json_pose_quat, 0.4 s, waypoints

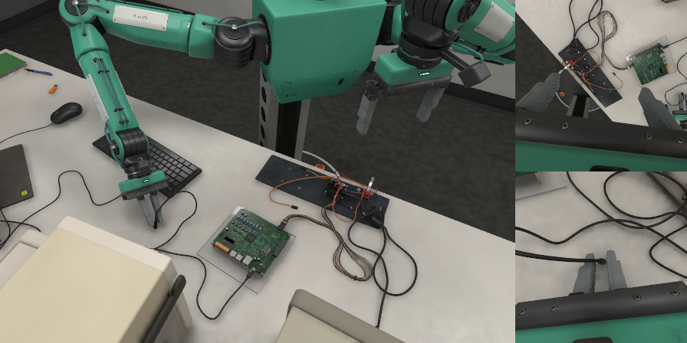R 380 -554 27, 69 8 -72, 37 -90 25, 16. L 572 -85 416, 0 0 -100, 0 -100 0, 110. Camera 955 -455 806, -63 20 -75, 29 96 1
{"right": {"position": [0.380, -0.554, 0.027], "rotation": [0.047, 0.900, 0.223, 0.373], "gripper": 0.016}, "left": {"position": [0.572, -0.085, 0.416], "rotation": [0.001, -1.000, 0.000, 0.001], "gripper": 0.110}}

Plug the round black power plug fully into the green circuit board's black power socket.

{"right": {"position": [0.379, -0.553, 0.027], "rotation": [0.045, 0.900, 0.222, 0.373], "gripper": 0.009}, "left": {"rotation": [0.001, -1.000, 0.000, 0.000]}}
